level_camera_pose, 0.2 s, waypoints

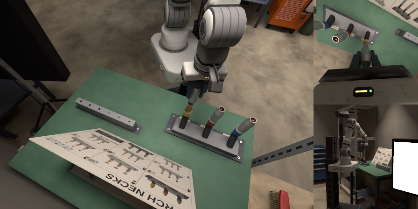R 130 384 286, 0 100 1, -100 0 -7, 29. Base. Camera 609, 1 84 54, 100 -1 0
R532596322500600501400500493029 B500500500

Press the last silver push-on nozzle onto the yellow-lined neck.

R532604322500600501400500493001
